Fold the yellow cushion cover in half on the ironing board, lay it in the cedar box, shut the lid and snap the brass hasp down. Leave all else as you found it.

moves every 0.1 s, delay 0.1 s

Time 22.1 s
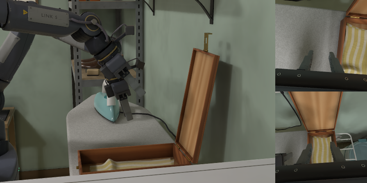C513 R505559522566574513519500402046e402503473 L490594565527596505518500402040e408513599

R534459508503500485500 L495499506
R533460507503500486500
R533459507503500486500
R532460508503500486500
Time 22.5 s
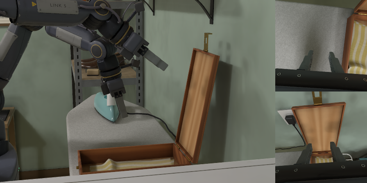C513 R521541525580558515519500402046e407504478 L488594568526596505519500402040e407512600

R531461508503500486500
R528464506502500487500
R523470505502500489500
R512482503501500493500
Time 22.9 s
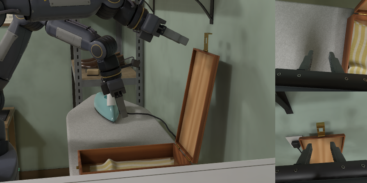C513 R534525528590541517519500402046e413505483 L488594568526597505519500402040e407512600

R502494501
hold
hold
hold
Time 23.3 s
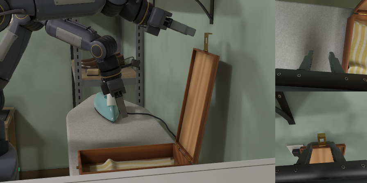C513 R536522529591537517519499402046e413505483 L488593568526597505519500402040e407512600

hold
R508503502
R517507503
R521510504 L500500500
R521508504
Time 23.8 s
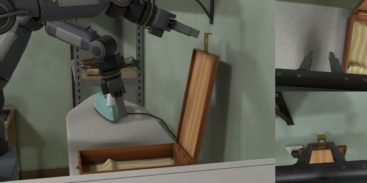C513 R542524529591538517519499402046e418507486 L488594568526597505519500402040e407512600

R519507504
R516506504
R509504502
hold
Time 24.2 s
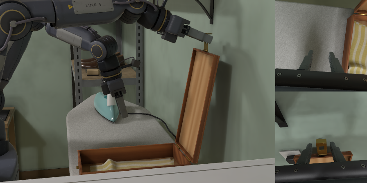C513 R550528531591538517519499402046e425511490 L488594568526597505519500402040e407512600

hold
hold
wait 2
R499499500500500500497
hold
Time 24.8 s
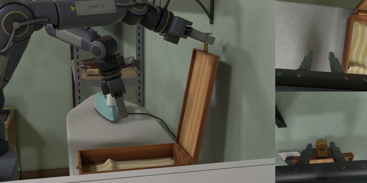C513 R550528531591537517519500402046e425511490 L488594568526597505519500402040e407512600

hold
R498499500501500500497
hold
R499499500500500500497
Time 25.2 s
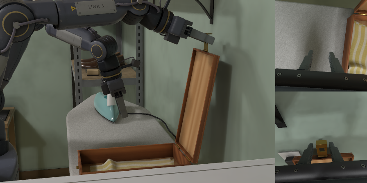C513 R550528531591537517519500402040e425511489 L488594568526597505519500402040e407512600

R499499500
R499499500500500500497
R498499500
R498499500500500500497
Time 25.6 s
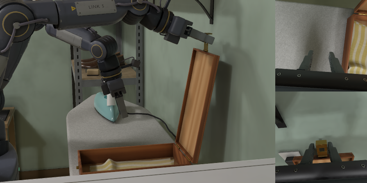C513 R550528531591538517519500402034e425511489 L488594568526597505519500402040e407512600

hold
R499499500500500500497
hold
R499499500500500499497
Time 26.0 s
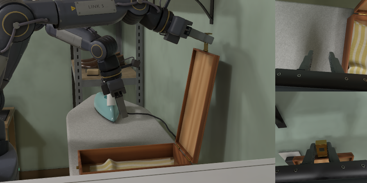C513 R550528531591538517519500402028e425511489 L488594568526597505519500402040e407512600

hold
R498499501500500500497
hold
hold
R488498499499500502500
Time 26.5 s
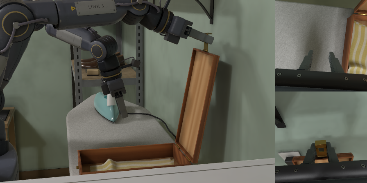C513 R550528531591537517518500402026e425511489 L488594568526597505519500402040e407512600

R471495496499500505500
R456495493499500508500
R449498492498500509500
R446501491498500509500
